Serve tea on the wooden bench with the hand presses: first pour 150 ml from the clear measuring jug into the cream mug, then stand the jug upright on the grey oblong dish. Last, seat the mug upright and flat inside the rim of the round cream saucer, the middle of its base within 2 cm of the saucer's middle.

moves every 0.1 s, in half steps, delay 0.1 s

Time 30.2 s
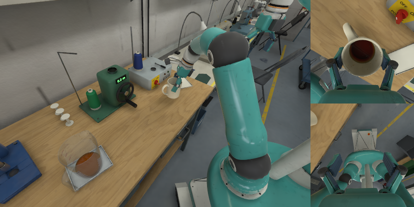C544 R608559394500600500599500511096e651535348 L532616407469595504513501599077e549537337

L537494589502538499500
L539496592501538502500
L540498596501538502500
L541502598503534500500
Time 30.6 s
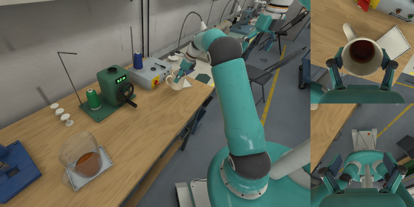C544 R608559394500600500599500511096e651535348 L540616427472595512540501592077e554544350

L542506595503530500500
L537512583501524502500
L529516567501518502500
L518518544
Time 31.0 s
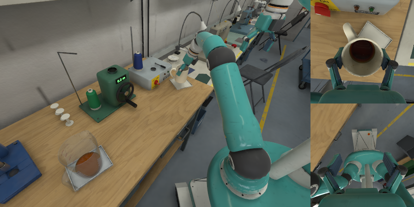C544 R608559394500600500599500511096e651535348 L549619447475595518560501580077e562559364

L510516525502502499500
L505508509
hold
hold
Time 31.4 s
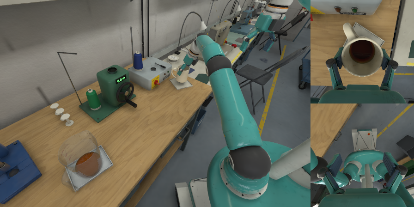C544 R608559394500600500599500511096e651535348 L552623454476595519563500578077e565568371

hold
hold
hold
L500504497
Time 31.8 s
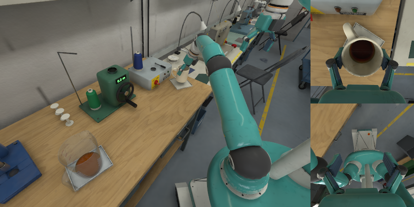C544 R608559394500600500599500511096e651535348 L552623454476595519563500578077e565568370

L500516497
L500520497
L500516497
L500510497
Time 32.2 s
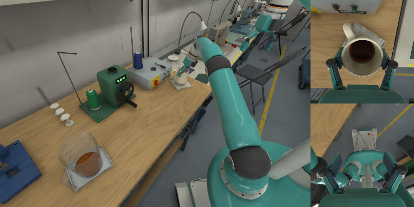C544 R608559394500600500599500511096e651535348 L552627454476595519563500578077e565568370

L500504497
L500500497
hold
hold
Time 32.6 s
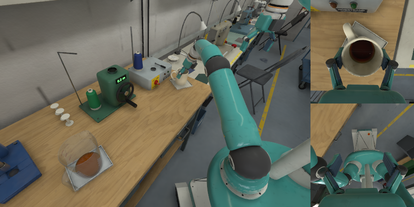C544 R608559394500600500599500511096e651535348 L551629454476595519563500578077e564568371

L502498499501500502519
hold
hold
hold
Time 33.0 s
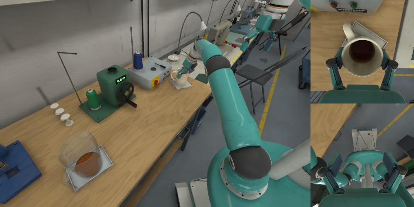C544 R608559394500600500599500511096e651535348 L552629454476595520563500578078e564568370

hold
hold
L502488496
L506470492
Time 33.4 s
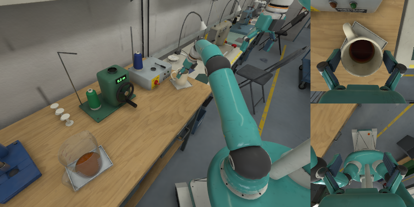C544 R608559394500600500599500511096e651535348 L552629454476595520563500578096e564568370

L514442486
L521418478
L524406470
L524404463
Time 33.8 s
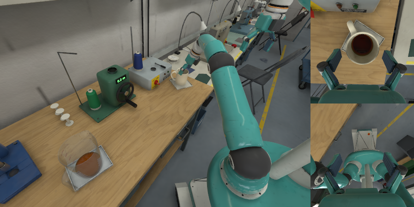C544 R608559394500600500599500511096e651535348 L554619451475595520563500578096e565562367

L521418465
L514440470
L508466481
L504484492
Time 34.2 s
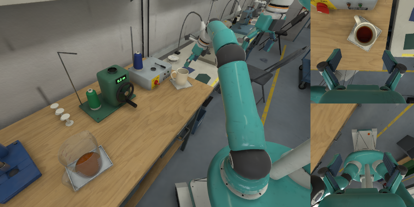C544 R608559394500600500599500511096e651535348 L558602444475595520563500578096e567553361

hold
hold
hold
hold
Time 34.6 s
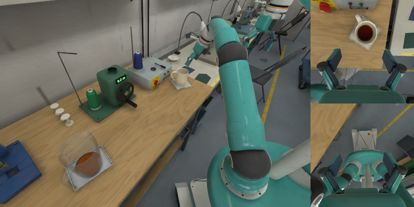C544 R608559394500600500599500511096e651535348 L559601443476595520563500578096e567552360

hold
hold
hold
hold
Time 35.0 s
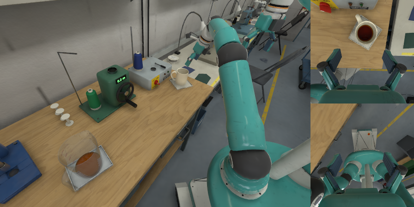C544 R608559394500600500599500511096e651535348 L559601443476595520563500578096e567552360

hold
hold
hold
hold
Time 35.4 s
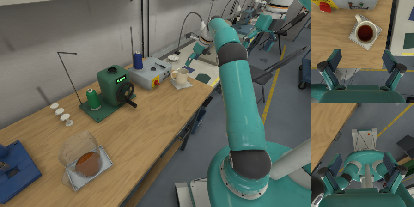C544 R608559394500600500599500511096e651535348 L559601443476595520563500578096e567552360

hold
hold
hold
hold
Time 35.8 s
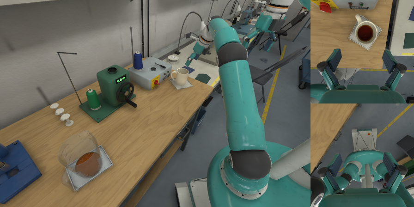C544 R608559394500600500599500511096e651535348 L559601443476595520563500578096e567552360

done
